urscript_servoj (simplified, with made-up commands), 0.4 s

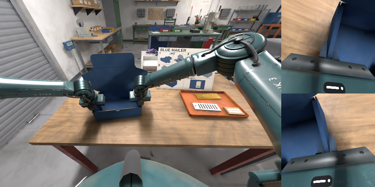R joints 107 11 -125 92 -96 53 81, 521 -27 23, 35 2 -93, 6 -100 0, 9. L joints 106 45 -124 109 -107 58 74, 503 213 23, 35 2 -94, 7 -100 0, 9. Torso joints 309. Base. Head -4 40. Camera 111 -7 447, 77 -5 -64, -7 -100 0
right: servoj([1.8718, 0.1908, -2.1794, 1.6121, -1.6682, 0.9326, 1.4152])
right: rq_move(233)
left: servoj([1.8542, 0.7785, -2.1578, 1.8946, -1.8701, 1.0133, 1.2887])
left: rq_move(233)
set_torso([0.309])
set_base([0.000, 0.000, 0.0000])
set_head([-0.0690, 0.6983])

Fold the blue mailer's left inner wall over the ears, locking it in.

right: servoj([1.9095, 0.2022, -2.1917, 1.7421, -1.7486, 0.9620, 1.5940])
right: rq_move(235)
left: servoj([1.8661, 0.8317, -2.1672, 1.9914, -1.9428, 1.0241, 1.3159])
left: rq_move(235)
set_base([0.000, 0.000, 0.0002])
